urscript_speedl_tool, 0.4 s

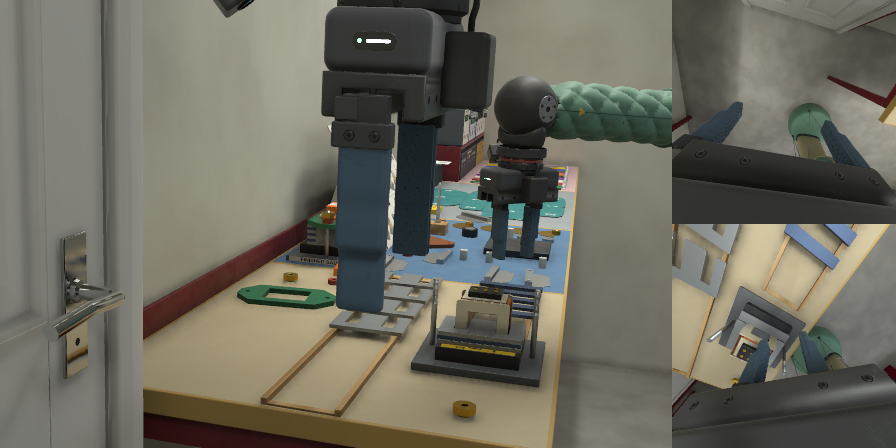R 271 272 1233, 0 100 0, 89 0 46, 42. L 32 101 431, 0 100 0, 27 0 96, 110. Base. Camera 422, 1 19 98, 100 -4 0

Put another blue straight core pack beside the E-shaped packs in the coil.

speedl(in_tool([0.123, 0.199, 0.079, 0.01, 0.00, -1.31]), a=5) # right
rq_move(180) # right
speedl(in_tool([0.000, 0.001, 0.000, 0.00, 0.00, 0.00]), a=5) # left
rq_move(0) # left
set_base([0.000, 0.000, 0.000])
